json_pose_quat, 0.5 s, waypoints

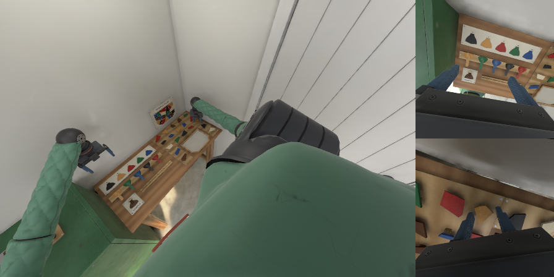R 681 -747 22, 0 0 -100, -88 -47 0, 48. L 763 -35 262, 0 0 -100, 0 -100 0, 110. Base. Camera 107 -68 929, 34 -50 -80, -83 -57 1
{"right": {"position": [0.681, -0.747, 0.022], "rotation": [0.000, 0.858, -0.514, 0.002], "gripper": 0.048}, "left": {"position": [0.763, -0.035, 0.262], "rotation": [0.001, -1.000, 0.000, 0.001], "gripper": 0.110}, "base": [0.000, 0.000, 0.000]}

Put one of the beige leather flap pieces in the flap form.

{"right": {"position": [0.681, -0.747, 0.023], "gripper": 0.039}, "left": {"position": [0.763, -0.036, 0.262]}}
